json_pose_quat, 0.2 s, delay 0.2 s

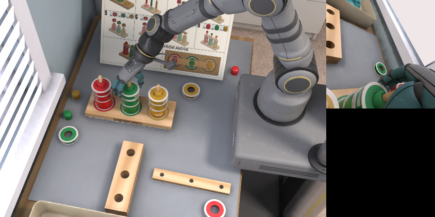R 493 23 888, 3 -2 -100, 76 65 1, 51, tips 13 7 105, 20 71 106, 6 71 106. Base. Camera 296 720 1848, 8 -56 -83, -99 -16 2
{"arm": {"position": [0.493, 0.023, 0.888], "rotation": [0.017, 0.420, 0.907, -0.002], "gripper": 0.051, "thumb": [0.013, 0.007, 0.105], "index": [0.020, 0.071, 0.106], "middle": [0.006, 0.071, 0.106]}, "base": [0.000, 0.000, 0.000]}

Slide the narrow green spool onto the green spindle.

{"arm": {"position": [0.492, 0.024, 0.884], "gripper": 0.057, "thumb": [0.013, 0.004, 0.105], "index": [0.020, 0.074, 0.106], "middle": [0.006, 0.074, 0.105]}}
